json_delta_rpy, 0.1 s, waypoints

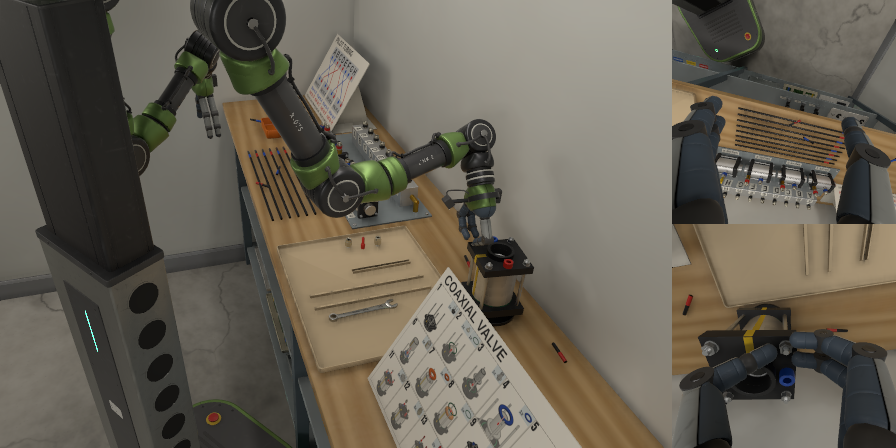R 506 -481 1035, 1 0 -100, 61 79 0, 13, tips 0 -16 129, 12 14 130, -12 15 131. L 414 320 1136, 0 0 -100, 42 91 0, 126, tips 0 75 145, 12 -74 147, -12 -74 147. Base. Camera -518 -900 1780, 65 52 -55, 63 -78 1

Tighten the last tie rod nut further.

{"right": {"position": {"x": 0.1, "y": -3.8, "z": 12.7}, "rotation": {"roll": -1.8, "pitch": -3.1, "yaw": -4.4}, "thumb": {"thumb_x": 0.0, "thumb_y": 0.6, "thumb_z": -0.1}, "index": {"index_x": 0.0, "index_y": -1.0, "index_z": -0.8}, "middle": {"middle_x": 0.0, "middle_y": 0.4, "middle_z": -0.4}}, "left": {"position": {"x": 0.4, "y": -0.5, "z": 0.0}, "rotation": {"roll": 0.0, "pitch": -0.2, "yaw": 0.7}}, "base": {"forward": 0.2, "left": 0.2, "turn_left": 0.0}}
